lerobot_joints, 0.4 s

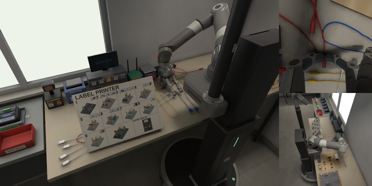R joints 40 72 64 129 -102 72 -131, 401 112 6, -13 -3 -99, -97 -20 13, 0, tips 0 -15 159, 30 123 159, 0 7 161, -30 121 160. Torso joints 794. Base. Camera -501 703 816, 72 -30 -63, -40 -91 -2
{"j1.pos": 40.0, "j2.pos": 71.6, "j3.pos": 64.1, "j4.pos": 128.9, "j5.pos": -102.4, "j6.pos": 71.8, "j7.pos": -130.9, "grip.pos": 0, "thumb_x.pos": 0.0, "thumb_y.pos": -14.7, "thumb_z.pos": 158.5, "index_x.pos": 30.3, "index_y.pos": 122.8, "index_z.pos": 158.8, "middle_x.pos": 0.0, "middle_y.pos": 6.9, "middle_z.pos": 160.9, "ring_x.pos": -30.3, "ring_y.pos": 120.9, "ring_z.pos": 160.4, "t1.pos": 794.5, "forward.pos": 0.0, "left.pos": 0.0, "turn_left.pos": 0.0}

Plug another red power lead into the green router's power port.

{"j1.pos": 39.9, "j2.pos": 71.7, "j3.pos": 64.0, "j4.pos": 128.9, "j5.pos": -102.3, "j6.pos": 71.9, "j7.pos": -130.9, "grip.pos": 0, "thumb_x.pos": 0.0, "thumb_y.pos": -9.6, "thumb_z.pos": 156.2, "index_x.pos": 30.3, "index_y.pos": 118.1, "index_z.pos": 162.3, "middle_x.pos": 0.0, "middle_y.pos": 0.5, "middle_z.pos": 157.0, "ring_x.pos": -30.3, "ring_y.pos": 117.6, "ring_z.pos": 162.6, "t1.pos": 794.4, "forward.pos": 0.1, "left.pos": 0.0, "turn_left.pos": 0.0}
